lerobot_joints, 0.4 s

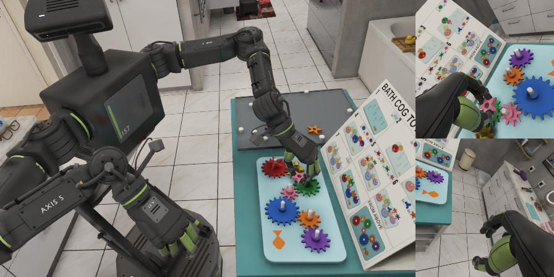R joints 98 72 -83 134 68 -86 68, 411 -268 181, -1 0 -100, 99 -13 -1, 45, tips 15 17 124, 24 76 125, 7 77 125, -10 40 66, -22 39 59. L joints 96 31 -103 95 60 -62 67, 575 90 87, 0 1 -100, -99 13 0, 16, tips 15 -32 123, 25 -62 125, 6 -63 124, -10 -43 56, -22 -42 51. Torso joints 402. Base. Camera 685 -500 738, -43 64 -64, 88 46 -12
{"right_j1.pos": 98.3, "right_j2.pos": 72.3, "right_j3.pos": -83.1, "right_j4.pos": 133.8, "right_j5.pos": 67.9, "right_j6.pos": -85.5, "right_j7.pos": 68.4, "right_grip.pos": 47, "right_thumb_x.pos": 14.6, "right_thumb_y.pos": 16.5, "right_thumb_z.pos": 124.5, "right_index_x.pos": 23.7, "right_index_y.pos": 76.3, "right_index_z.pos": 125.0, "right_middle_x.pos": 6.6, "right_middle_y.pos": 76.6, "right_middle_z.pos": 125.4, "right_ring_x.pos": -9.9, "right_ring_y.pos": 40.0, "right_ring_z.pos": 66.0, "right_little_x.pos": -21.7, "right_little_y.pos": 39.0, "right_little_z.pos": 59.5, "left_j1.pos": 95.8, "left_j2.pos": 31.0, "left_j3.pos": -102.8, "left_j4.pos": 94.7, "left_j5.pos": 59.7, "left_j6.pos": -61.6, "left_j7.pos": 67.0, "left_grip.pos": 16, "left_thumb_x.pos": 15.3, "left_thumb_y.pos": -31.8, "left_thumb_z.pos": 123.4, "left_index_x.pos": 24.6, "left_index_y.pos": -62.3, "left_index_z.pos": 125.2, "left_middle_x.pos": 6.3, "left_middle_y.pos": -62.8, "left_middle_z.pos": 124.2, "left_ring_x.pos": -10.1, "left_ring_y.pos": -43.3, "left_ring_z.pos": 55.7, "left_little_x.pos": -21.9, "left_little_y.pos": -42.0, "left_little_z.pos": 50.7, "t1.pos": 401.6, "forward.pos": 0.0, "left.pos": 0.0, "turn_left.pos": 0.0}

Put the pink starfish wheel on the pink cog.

{"right_j1.pos": 98.3, "right_j2.pos": 72.3, "right_j3.pos": -83.1, "right_j4.pos": 133.7, "right_j5.pos": 67.9, "right_j6.pos": -85.5, "right_j7.pos": 68.4, "right_grip.pos": 47, "right_thumb_x.pos": 14.7, "right_thumb_y.pos": 16.0, "right_thumb_z.pos": 123.9, "right_index_x.pos": 23.7, "right_index_y.pos": 76.7, "right_index_z.pos": 125.4, "right_middle_x.pos": 6.6, "right_middle_y.pos": 77.4, "right_middle_z.pos": 125.4, "right_ring_x.pos": -10.0, "right_ring_y.pos": 40.0, "right_ring_z.pos": 65.9, "right_little_x.pos": -21.5, "right_little_y.pos": 38.9, "right_little_z.pos": 59.4, "left_j1.pos": 95.4, "left_j2.pos": 30.0, "left_j3.pos": -102.7, "left_j4.pos": 98.1, "left_j5.pos": 57.6, "left_j6.pos": -63.9, "left_j7.pos": 71.3, "left_grip.pos": 1, "left_thumb_x.pos": 17.1, "left_thumb_y.pos": -48.6, "left_thumb_z.pos": 117.7, "left_index_x.pos": 22.1, "left_index_y.pos": -53.1, "left_index_z.pos": 121.9, "left_middle_x.pos": 6.2, "left_middle_y.pos": -55.0, "left_middle_z.pos": 121.2, "left_ring_x.pos": -10.2, "left_ring_y.pos": -43.6, "left_ring_z.pos": 55.6, "left_little_x.pos": -21.2, "left_little_y.pos": -41.1, "left_little_z.pos": 51.5, "t1.pos": 401.6, "forward.pos": 0.0, "left.pos": 0.1, "turn_left.pos": 0.0}
